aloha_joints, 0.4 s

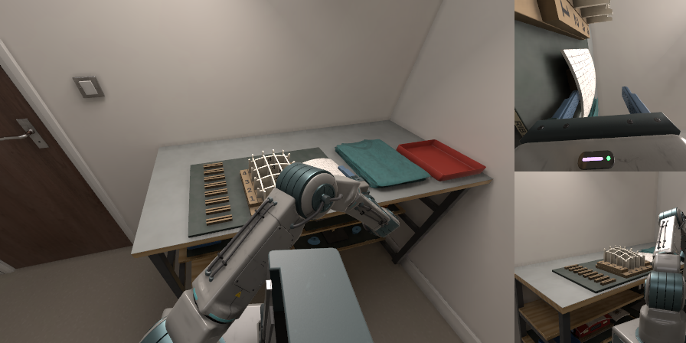R joints 136 55 -25 83 113 89 -42, -424 -496 87, 19 -98 -7, 2 -7 100, 80. Torso joints 429. Base. Head -93 39. Camera -81 64 591, -3 -77 -63, -100 5 0
[2.382, 0.955, -0.437, 1.453, 1.977, 1.550, -0.733, 0.73, 0.429, 0.000, 0.000, 0.000, -1.616, 0.686]

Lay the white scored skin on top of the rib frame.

[2.381, 0.956, -0.436, 1.452, 1.978, 1.548, -0.733, 0.37, 0.429, 0.000, 0.000, 0.000, -1.615, 0.686]
